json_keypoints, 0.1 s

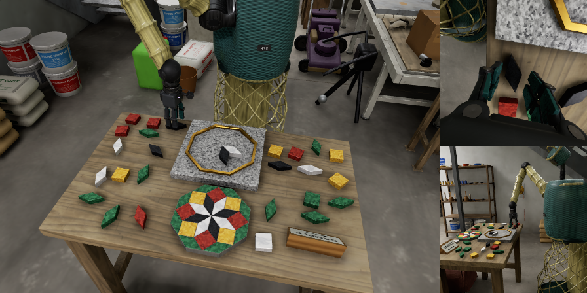R 440 -403 52, -1 -1 -100, 92 -39 -1, 53. Base. Camera 1458 -282 852, -72 5 -69, 6 100 1
{"arm": {"points": [441.3, -402.5, 171.8, 406.4, -389.2, 52.1, 473.7, -417.7, 51.6]}, "base": [0.0, 0.0, 0.000]}

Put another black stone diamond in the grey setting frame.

{"arm": {"points": [441.4, -402.0, 159.5, 406.6, -388.7, 39.7, 473.9, -417.3, 39.3]}}
